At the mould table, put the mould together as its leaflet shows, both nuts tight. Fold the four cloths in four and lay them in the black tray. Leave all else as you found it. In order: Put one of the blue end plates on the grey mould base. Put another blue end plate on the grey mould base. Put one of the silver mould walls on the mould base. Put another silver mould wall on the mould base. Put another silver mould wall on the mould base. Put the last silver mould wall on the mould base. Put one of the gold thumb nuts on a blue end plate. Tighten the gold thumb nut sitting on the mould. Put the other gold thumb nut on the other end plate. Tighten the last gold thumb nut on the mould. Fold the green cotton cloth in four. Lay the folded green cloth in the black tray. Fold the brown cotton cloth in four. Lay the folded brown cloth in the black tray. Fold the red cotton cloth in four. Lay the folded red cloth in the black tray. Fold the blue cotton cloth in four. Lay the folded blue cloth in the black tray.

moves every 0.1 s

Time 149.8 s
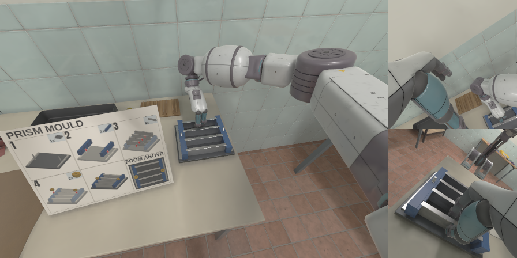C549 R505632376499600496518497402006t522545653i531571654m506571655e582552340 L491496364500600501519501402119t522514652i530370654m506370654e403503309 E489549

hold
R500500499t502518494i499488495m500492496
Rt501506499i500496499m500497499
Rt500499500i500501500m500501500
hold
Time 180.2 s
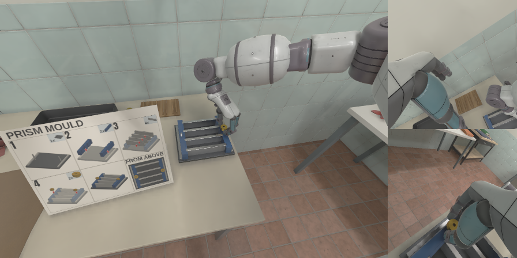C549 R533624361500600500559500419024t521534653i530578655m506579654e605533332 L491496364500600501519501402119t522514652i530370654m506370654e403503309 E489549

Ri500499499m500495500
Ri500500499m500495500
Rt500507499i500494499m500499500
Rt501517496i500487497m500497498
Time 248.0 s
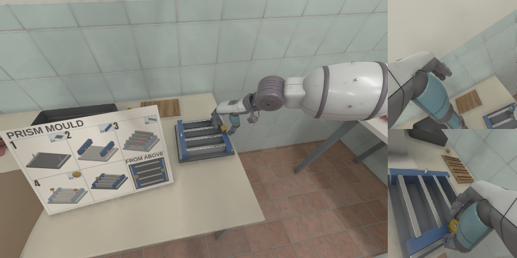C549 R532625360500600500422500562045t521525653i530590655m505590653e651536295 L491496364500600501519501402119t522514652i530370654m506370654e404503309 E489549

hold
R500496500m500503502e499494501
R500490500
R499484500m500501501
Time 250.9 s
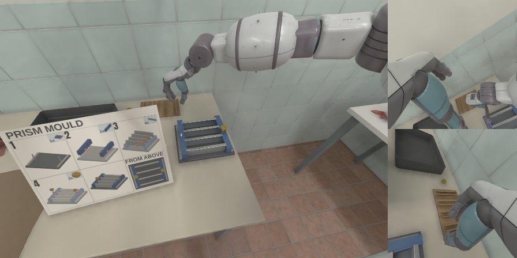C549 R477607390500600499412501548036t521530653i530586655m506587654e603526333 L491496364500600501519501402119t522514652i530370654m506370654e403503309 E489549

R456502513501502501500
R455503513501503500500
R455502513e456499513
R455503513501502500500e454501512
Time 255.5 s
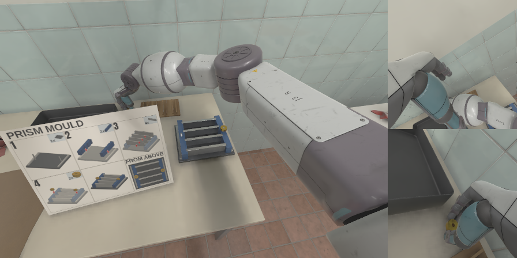C549 R410638407499600500418500557024t521533653i530579654m506575655e529551341 L491496364500600501519501402119t522514652i530370654m506370654e403503309 E489549

Rt500507499i500495499m500500499
Rt501517496i500488497m500497498
Rt502521495i500487497m500497498
Rt502520494i500487496m500495498
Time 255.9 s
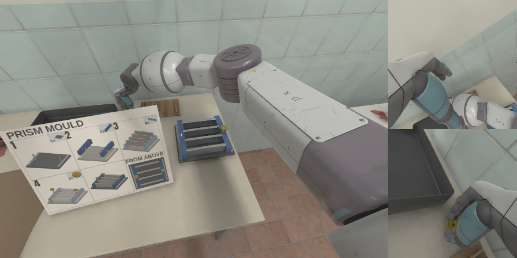C549 R410638407500600500418500557020t521536653i530577654m506575654e529551341 L491496364500600501519501402119t522514652i530370654m506370654e403503309 E489549

Ri499486496m500494498
Rt502520494i499485495
hold
Rt503522494i499484495
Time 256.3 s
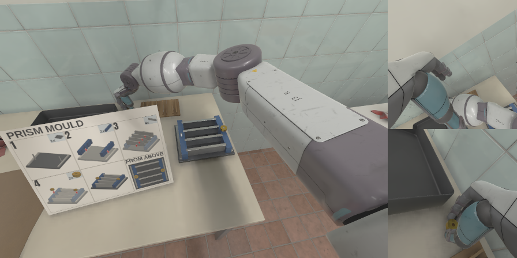C549 R410638406500600500418500557019t521536653i530577654m506574654e529551341 L491496364500600501519501402119t522514652i530370654m506370654e403503309 E489549

hold
Rm501494497
Rt503524492i500483494
R501497500t503525492i500482494m501493497
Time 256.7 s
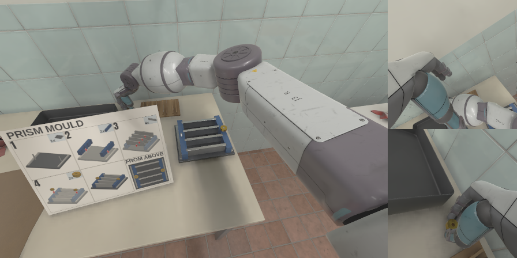C549 R410638407500600500418500557019t521536653i530577655m506574654e529551341 L491496364500600501519501402119t522514652i530370654m506370654e403503309 E489549

R502490500e503490502
R503481501i499481493m500493497e505484503
R503473501
R505470500500499500500
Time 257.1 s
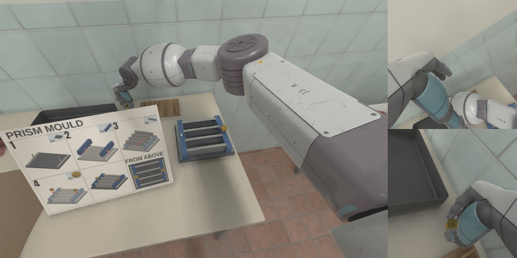C549 R411630406500600500418500557019t521537653i531577655m506574654e531546341 L491496364500600501519501402119t522514652i530370654m506370654e403503309 E489549

R509471499500497500500
R515477499500493500500
R521485496499488500500
R526490495499484500500e531504503
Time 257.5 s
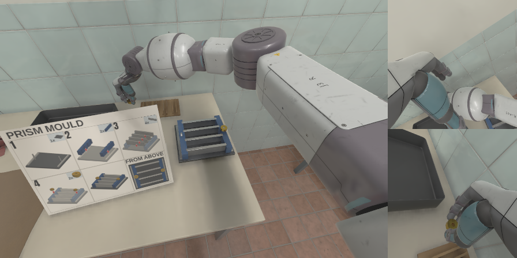C549 R418622405500600501412500547019t521537653i531577655m506574654e539542343 L491496364500600501519501402119t522514652i530370654m506370654e404503309 E489549

R528493495499483500500e531506502
R528494494499482500500e529509501
R528495493499482500500e526511501
R528494494499482500500
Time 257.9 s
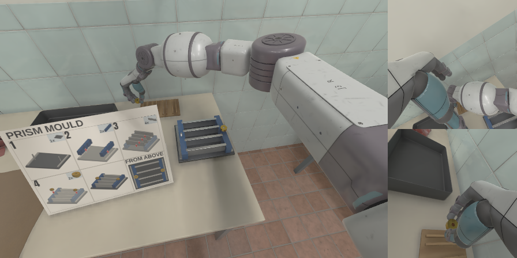C549 R429619403500600501403500524019t521537653i531577655m506574654e551545344 L491496364500600501519501402119t522514652i530370654m506370654e403503309 E489549

R528493494499483500500
R528494494499483500500t504525492
R528494494499482500500
R529494494499482500500e516506499
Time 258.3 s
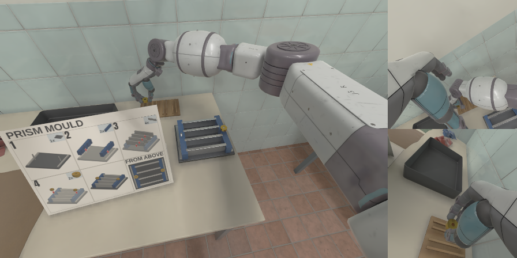C549 R440616401500600501400500500019t521536653i531577655m506574654e560549343 L491496364500600501519501402119t522514652i530370654m506370654e403503309 E489549

R529495494499482500500e515504499
R528494494499483499500
R528495494499483499500
R527494494499482500500
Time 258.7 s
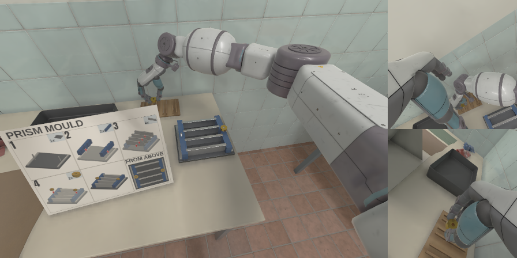C549 R451614398500600501403500476019t521536653i531577655m506574654e566551343 L491496364500600501519501402119t522514652i530370654m506370654e403503309 E489549

R525495493499482500500
R520497491499482499500
R515499489499483499500e499499500
R512501487499483499500
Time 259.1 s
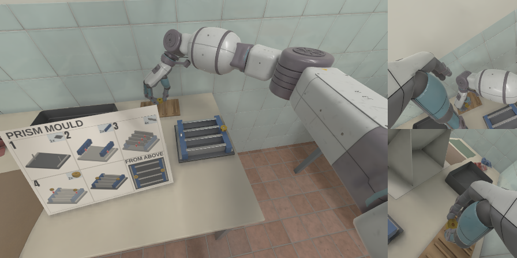C549 R459613394499600500411499454019t521536653i531577655m506574654e569552342 L491496364500600501519501402119t522514652i530370654m506370654e403503309 E489549

R510501486499482499500
R509502486499482499500
R509501486499482499500
R509501486500483499500t504525492i498481493m501494498
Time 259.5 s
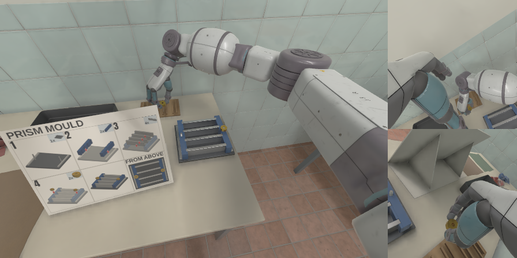C549 R463613389500600500425500433019t521536653i531577655m506574654e568553342 L491496364500600501519501402119t522514652i530370654m506370654e403503309 E489549

R509501486500483500500e497499501
R509501486499482500500e496498501
R509501486499482499500e495498501
R508501486499483499500e494498501
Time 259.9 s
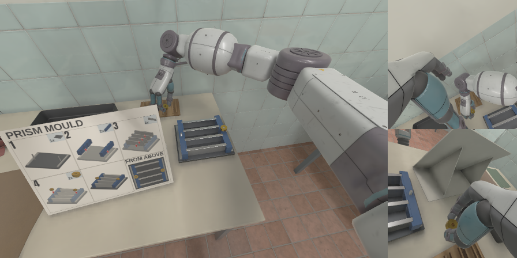C549 R467613383499600500444500417019t522536653i529577654m506574654e568552342 L491496363500600501519501402119t522514652i530370654m506370654e403503309 E489549

R508501486500483499500
R509500486500483499500
R509502486499482499500
R509501486499482500500
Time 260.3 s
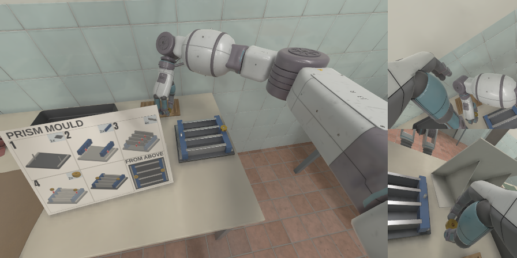C549 R470614378500600500465500406019t522536653i529577654m506574654e567552343 L491496364500600501519501402119t522514652i530370654m506370654e403503309 E489549

R509501486499483500500
R509501486500483499500e498496501
R509500486500483499500
R508500486500482499500
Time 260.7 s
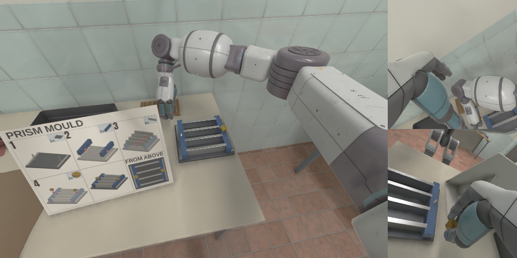C549 R474614372499600500488500401019t522536653i529577654m506574654e567552343 L491496364500600501519501402119t522514652i530370654m506370654e403503309 E489549

R509501486499483499500
R509501486499483500500
R509501487500483500500e501497500
R509501487500482500500e500491501
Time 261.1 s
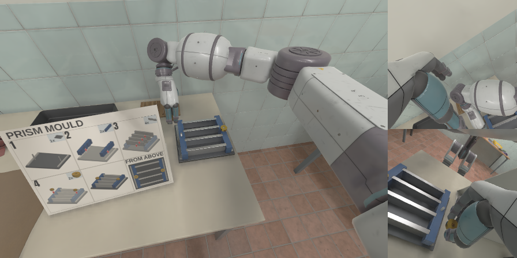C549 R477615367499600500513500401019t522536653i529577654m506574654e567552342 L491496364500600501519501402119t522514652i530370654m506370654e403503309 E489549

R509500486500482499500e499483502
R509501485500483499500e500479502
R509499486500483499500e501476501
R509500487499483500500e499475501
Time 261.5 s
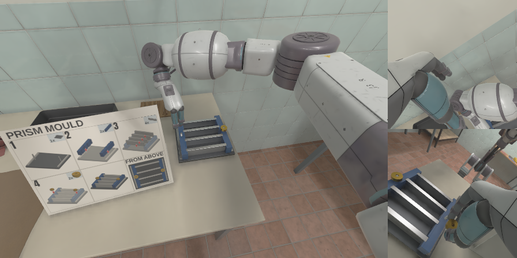C549 R481615361500600501537501407019t522536653i529577654m506574654e568544343 L491496364500600501519501402119t522514652i530370654m506370654e404503309 E489549

R509500487499483500500e498475501
R509501487499484500500t502525492i500480493m500495498e500479500
R508500487500485499500e500487500
R507501489500487499500e500495500
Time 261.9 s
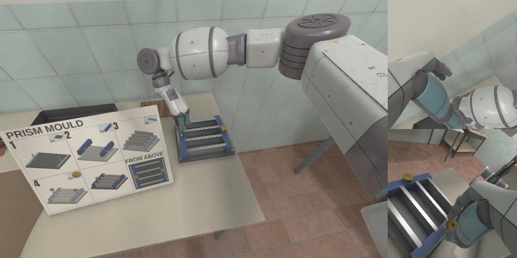C549 R485615356500600500556500417019t521536653i530577654m506574654e568536343 L491496364500600501519501402119t522514652i530370654m506370654e403503309 E489549

R505503491500489500500e501499500
R504506495500493500500
R502509498
R501508499
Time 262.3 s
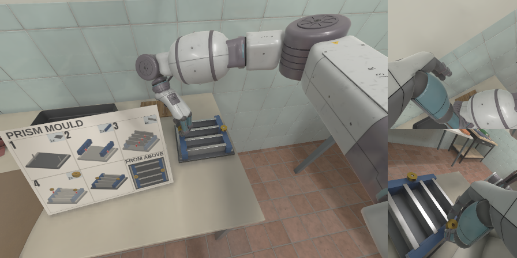C549 R486618354500600500563500422019t521536653i530577654m506574654e568536343 L491496364500600501519501402119t522514652i530370654m506370654e403503309 E489549

hold
hold
R500500500
hold
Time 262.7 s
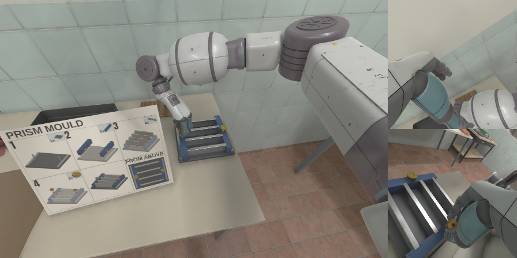C549 R486618354500600500563500422019t521536653i530577654m506574654e568537343 L491496364500600501519501402119t522514652i530370654m506370654e403503309 E489549

hold
R499501499
R498503498
R499504498
R499503499
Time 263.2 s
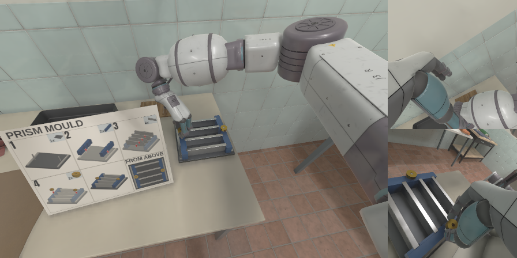C549 R486620353500600500563500422019t521536653i530577654m506574654e568538343 L491496364500600501519501402119t522514652i530370654m506370654e403503309 E489549

R500502500
R500502500
R500503500
R500503500
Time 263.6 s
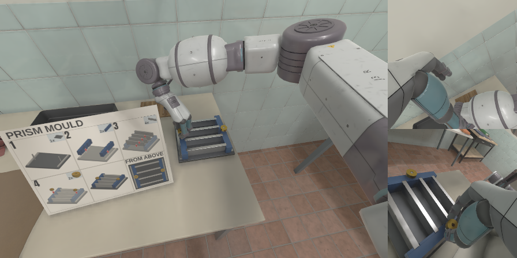C549 R486621353500600500563500422019t521536653i530577654m506574654e568538343 L491496364500600501519501402119t522514652i530370654m506370654e403503309 E489549

R500502500500499500500
R500502500
R500502500
R500502500
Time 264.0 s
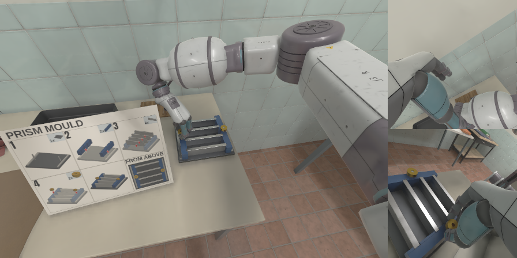C549 R486622353500600500563500423019t521536653i530577654m506574654e567539343 L491496364500600501519501402119t522514652i530370654m506370654e403503309 E489549

R500501500
hold
hold
Rt504525492m500495498
hold
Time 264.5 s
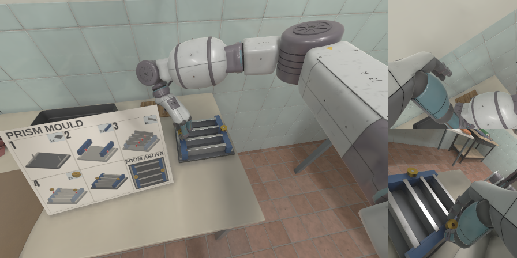C549 R486622353500600500563500423019t521536653i530577654m506574654e567539343 L491496364500600501519501402119t522514652i530370654m506370654e403503309 E489549

hold
hold
R500501500
R500503500
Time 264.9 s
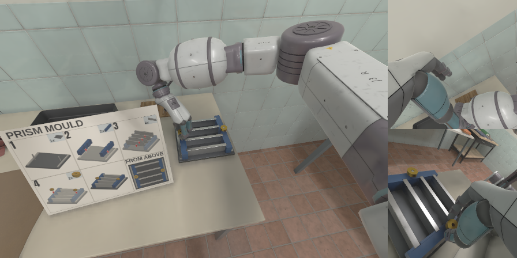C549 R486622353500600500563500423019t521536653i530577655m506574654e567539343 L491496364500600501519501402119t522514652i530370654m506370654e403503309 E489549

R500504500
R500504500
R500503500
R500502500
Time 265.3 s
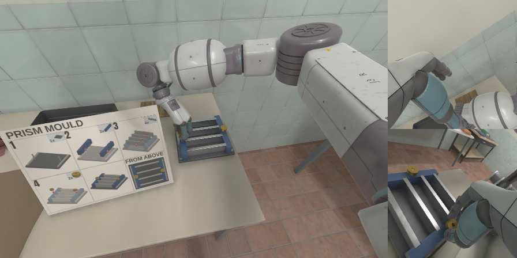C549 R486623353500600500563500423019t521536653i530577655m506574654e567540343 L491496364500600501519501402119t522514652i530370654m506370654e403503309 E489549

R500502500
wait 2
R500502500500506500500i499479492e502499500
R500502500500512500500
R500502500500517500500
